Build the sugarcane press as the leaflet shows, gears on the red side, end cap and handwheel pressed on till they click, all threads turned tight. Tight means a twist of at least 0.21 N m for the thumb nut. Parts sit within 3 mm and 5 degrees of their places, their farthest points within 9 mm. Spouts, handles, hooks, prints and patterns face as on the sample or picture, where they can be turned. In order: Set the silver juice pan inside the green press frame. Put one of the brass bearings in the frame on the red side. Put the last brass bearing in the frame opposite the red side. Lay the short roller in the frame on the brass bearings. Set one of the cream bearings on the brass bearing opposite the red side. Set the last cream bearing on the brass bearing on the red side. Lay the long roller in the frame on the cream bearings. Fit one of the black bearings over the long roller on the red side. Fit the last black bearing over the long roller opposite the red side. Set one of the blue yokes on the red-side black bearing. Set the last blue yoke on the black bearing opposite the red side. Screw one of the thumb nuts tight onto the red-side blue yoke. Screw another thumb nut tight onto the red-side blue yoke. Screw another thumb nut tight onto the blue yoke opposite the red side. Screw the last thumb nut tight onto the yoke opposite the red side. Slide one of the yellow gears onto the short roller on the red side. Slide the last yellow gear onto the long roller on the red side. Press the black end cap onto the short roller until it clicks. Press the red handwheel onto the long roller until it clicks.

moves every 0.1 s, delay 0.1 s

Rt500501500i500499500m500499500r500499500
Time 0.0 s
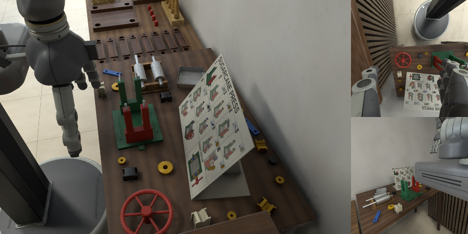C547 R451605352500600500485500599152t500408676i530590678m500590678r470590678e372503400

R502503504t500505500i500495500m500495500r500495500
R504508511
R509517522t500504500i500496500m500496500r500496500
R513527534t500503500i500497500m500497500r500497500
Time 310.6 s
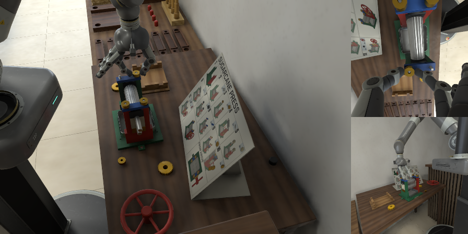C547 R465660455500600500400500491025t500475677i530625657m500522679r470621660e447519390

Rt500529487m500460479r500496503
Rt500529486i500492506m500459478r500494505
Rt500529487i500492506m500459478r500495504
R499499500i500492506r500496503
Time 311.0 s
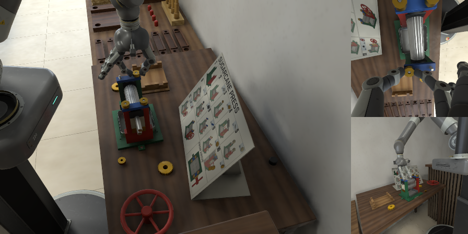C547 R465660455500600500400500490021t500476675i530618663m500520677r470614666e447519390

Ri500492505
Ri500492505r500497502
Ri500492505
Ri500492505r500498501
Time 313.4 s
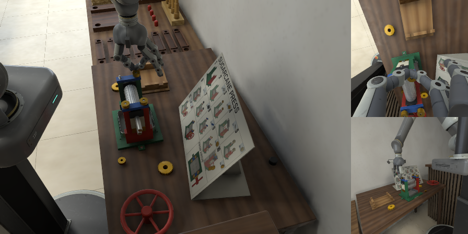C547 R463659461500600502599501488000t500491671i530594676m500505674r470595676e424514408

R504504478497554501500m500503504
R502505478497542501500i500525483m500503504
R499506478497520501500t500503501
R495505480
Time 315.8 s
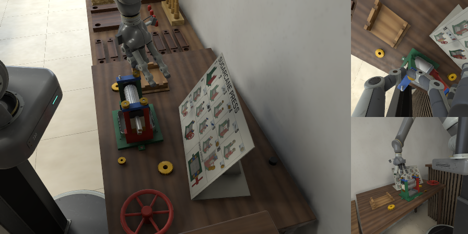C547 R466658460501600503570501428000t500480675i530625657m500503674r470620661e419514412

Rt500526487i500493506m500471480r500494504
Rt500519491i500492506m500477486r500490507
Rt500512494i500492506m500485492r500490507
R499500500t500506497i500492506m500493497r500491505
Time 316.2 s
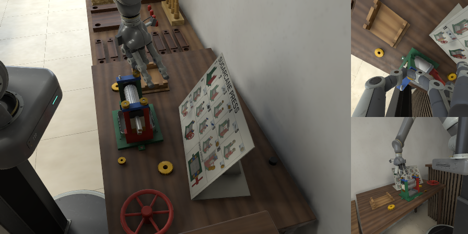C547 R466658459501600503570501428000t500484673i530616664m500501672r470607671e419514412

Rt500500499i500492505m500502501r500494503
Rt500494501i500492505m500510504r500499500
Ri500492505m500510504r500510494
Ri500495503r500516490
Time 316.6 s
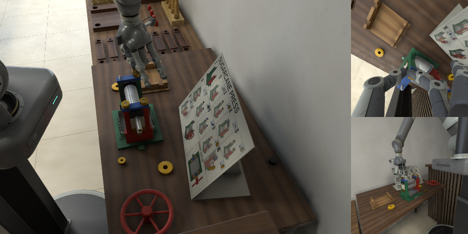C547 R466658460501600503570501428000t500481674i530606671m500503673r470595678e419514412

R501501499t500503499i500500499m500502501r500518489
Rt500515494i500503498m500486493r500513491
Rt500526488i500501499m500472482r500508495
Ri500496502m500472482r500502499
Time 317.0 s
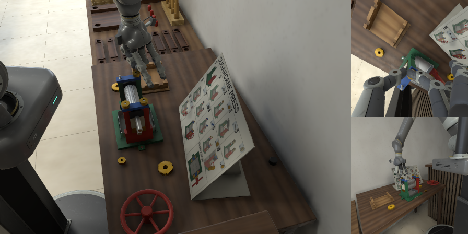C547 R466658459501600503570501428000t500483673i530605671m500501672r470610669e419514412

R500500500t500516493i500492504m500480488r500496503
Rt500509495i500491504m500487493r500491506
R500500500t500503498i500491504m500496498r500490506
Rt500498500i500491504m500504502r500491505
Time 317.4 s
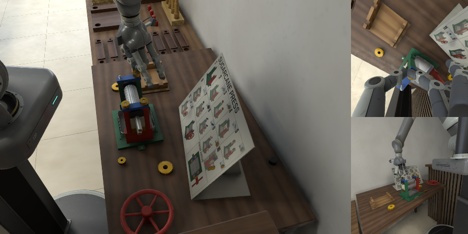C547 R466658459501600503570501429000t500484673i530598674m500501672r470607671e419514412

Rt500493502i500492503m500511505r500499501
Ri500502499r500504497
Rt500497501i500511495m500508504r500508495
Rt500511496i500516493m500492496r500509494
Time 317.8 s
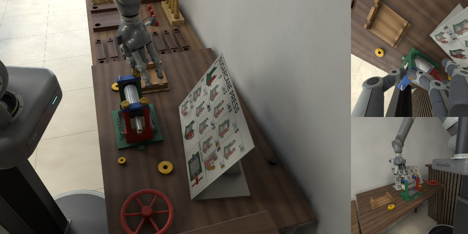C547 R466658460501600503570501429002t500478674i530592677m500503673r470602674e419514412

Rt500523490i500510495m500477486r500503498
Rt500526488i500501500m500472482r500499500
Rt500518491i500491504m500478486r500493504
Rt500511495m500486492r500492505
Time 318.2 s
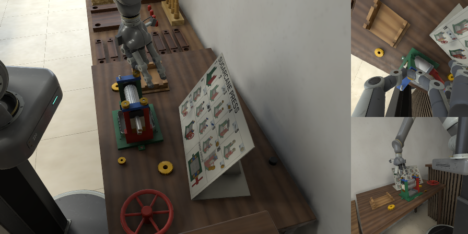C547 R466658459501600503570501428000t500484672i530603672m500501672r470607670e419514412

Rt500505497i500491504m500494497r500492505
Rt500499500i500491504m500502501r500491504
Rt500493502i500491503m500510505r500492504
Ri500501500m500511505r500501499
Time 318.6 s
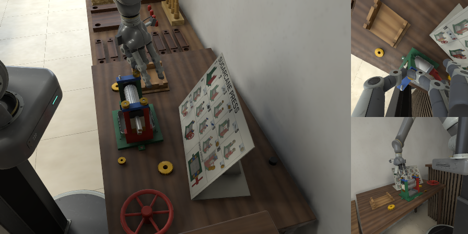C547 R466658459501600503570501429000t500482673i530591678m500502672r470596677e419514412

Ri500511495r500505497
Rt500509497i500517493m500493497r500511494
Rt500521491i500512494m500477487r500508496
Rt500526488i500502499m500470481r500501499
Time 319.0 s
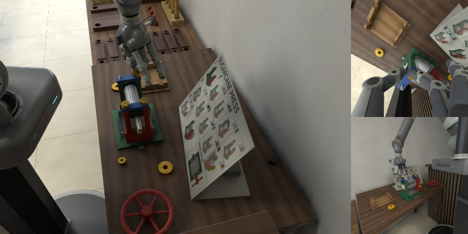C547 R466658459501600503570501429000t500481673i530601673m500503672r470602673e419514412

Rt500518491i500493503m500477486r500495503
Rt500512494i500491504m500485491r500491504
Rt500506497i500491504m500493496r500491504
Rt500499500i500491504m500501501r500491504
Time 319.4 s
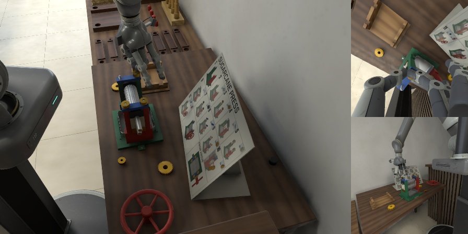C547 R466658459501600503570501429000t500484672i530596675m500501672r470597676e419514412

Rt500494502i500491504m500510505r500491504
Rt500493502i500499500m500511505r500499500
Ri500510496r500509496
Rt500504499i500517492m500501501r500516492
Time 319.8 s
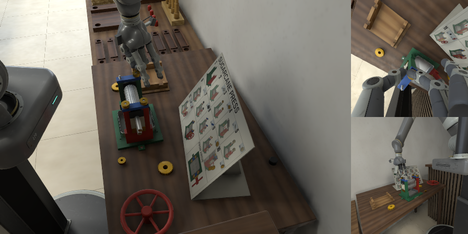C547 R466658460501600503570501429001t500478674i530589678m500503673r470590678e419514412

Rt500517493i500514493m500485492r500514493
Rt500527487i500505497m500471481r500505497
Rt500523489i500497502m500473482r500497501
Rt500515493i500491504m500481489r500491504
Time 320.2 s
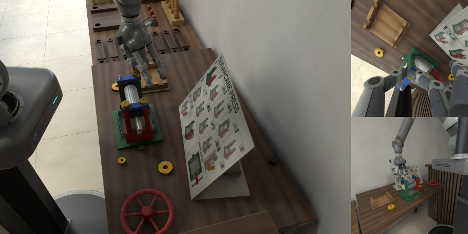C547 R466658459501600503570501429000t500484672i530604671m500501672r470604672e419514412

Rt500508496i500491504m500489494r500491504
Rt500502499i500491504m500497499r500491504
Rt500496501i500491504m500506503r500491504
Rt500493502m500511505r500493503
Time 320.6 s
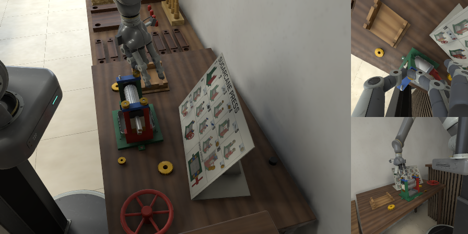C547 R466658459501600503570501429000t500483672i530595676m500502672r470594676e419514412

Ri500504498m500511505r500504498
Ri500512494r500513495
Rt500510496i500517492m500493497r500517492
Rt500522491i500511495m500478487r500510495
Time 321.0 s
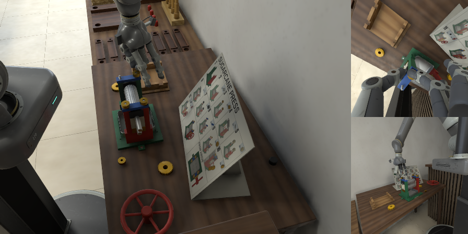C547 R466658460501600503570501429004t500477674i530597675m500504673r470598675e419514412

Rt500526488i500501500m500471481r500500499
Rt500518492i500491504m500477486r500492504
Rt500511495i500491504m500485492r500491504
Rt500505498i500491504m500493497r500491504
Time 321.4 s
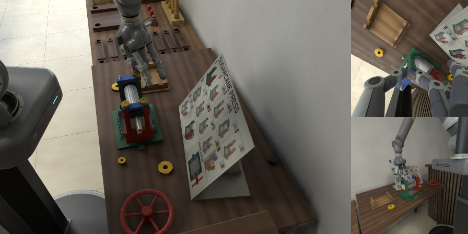C547 R466658459501600503570501429000t500484672i530599674m500501672r470599674e419514412

Rt500499500i500491504m500501501r500491504
Rt500494502i500491504m500510505r500491504
Rt500493502i500499501m500511505r500499501
Ri500509496r500510496
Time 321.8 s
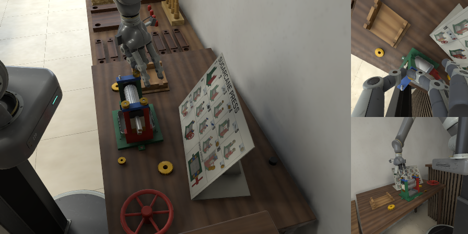C547 R466658460501600503570501429000t500480673i530589678m500502673r470589678e419514412

Rt500505498i500516493m500499500r500516492
Rt500518493i500514493m500484491r500514493
Rt500527487i500505497m500472481r500505497
Rt500522490i500496502m500475483r500496502
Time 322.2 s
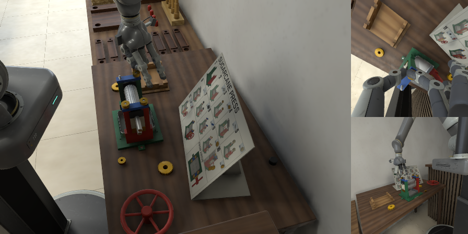C547 R466658459501600503570501429000t500483672i530604672m500501672r470604672e419514412

Rt500514493i500491504m500482489r500491504
Rt500508496i500491504m500490494r500491504
Rt500502499i500491504m500498499r500491504
Rt500496501i500491504m500507503r500491504
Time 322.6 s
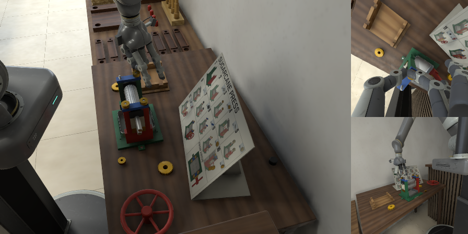C547 R466658459501600503570501429000t500484672i530595676m500501672r470595675e419514412

Rt500493502m500512505r500494503
Ri500505498m500511505r500505498
Rt500502499i500514493m500501501r500514494
Rt500516494i500516493m500484492r500515493
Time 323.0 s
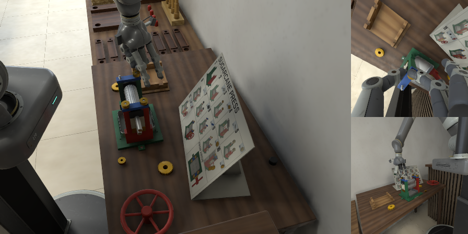C547 R466658460501600503570501429003t500478674i530590678m500505673r470590678e419514412

Rt500526488i500508496m500470481r500507496
Rt500521490i500497502m500474483r500497502
Rt500514494i500491504m500482490r500491504
Rt500507497i500491504m500490495r500491504
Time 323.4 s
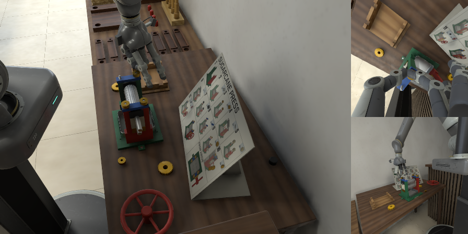C547 R466658459501600503570501429000t500484672i530601673m500501672r470601673e419514412

Rt500501500i500491504m500499500r500491504
Rt500495501i500491504m500507503r500491504
Rt500493502i500495502m500511505r500495502
Ri500506497r500507497
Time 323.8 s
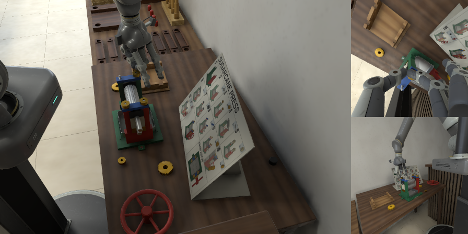C547 R466658460501600503570501429000t500482673i530591678m500502672r470591678e419514412

Rt500504499i500515493m500500501r500515493
Rt500517493i500515493m500483491r500515493
Rt500527488i500506497m500471481r500506497
Rt500521490i500497502m500474483r500497501
